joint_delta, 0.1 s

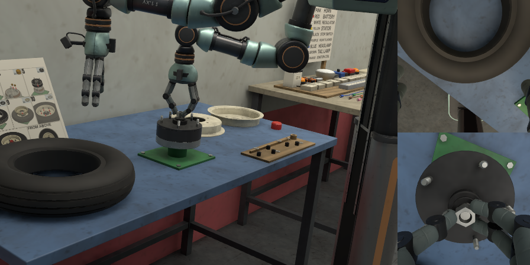R joints 2 1 100 1 -102 -163, 430 -243 150, 0 0 -100, -96 29 0, 14, tips 0 -16 145, 12 15 146, -12 15 146. L joints 50 -15 45 -10 -96 101, 639 91 256, 0 0 -100, 0 -100 0, 126, tips 0 75 145, 12 -74 147, -12 -74 147. Torso joints 880. Base. Camera 451 1333 528, -5 -96 -27, -100 3 9

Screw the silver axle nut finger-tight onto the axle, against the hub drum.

R500503504503495735486t500510496i500492498m500491497 L499500502500499500500 B500500500
